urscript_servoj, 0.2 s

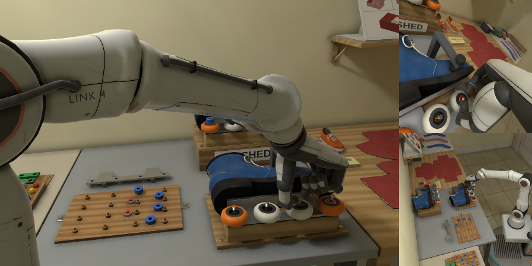R joints 34 -2 113 -19 38 5, 527 -316 93, 0 -1 -100, 74 -67 1, 8, tips 24 46 154, 25 88 156, 9 62 104, -14 57 93, -31 57 81. Torso joints 318. Base. Camera -110 -239 516, 90 20 -38, 19 -98 -5
servoj([0.5983, -0.0294, 1.9636, -0.3318, 0.6555, 0.0818])
rq_move(240)
set_thumb([0.024, 0.046, 0.154])
set_index([0.025, 0.088, 0.156])
set_middle([0.009, 0.062, 0.104])
set_ring([-0.014, 0.057, 0.093])
set_little([-0.031, 0.057, 0.081])
set_torso([0.318])
set_base([0.000, 0.000, 0.0000])

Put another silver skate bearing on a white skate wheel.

rq_move(253)
set_thumb([0.024, 0.051, 0.154])
set_index([0.026, 0.084, 0.156])
set_middle([0.008, 0.061, 0.104])
set_little([-0.030, 0.056, 0.084])
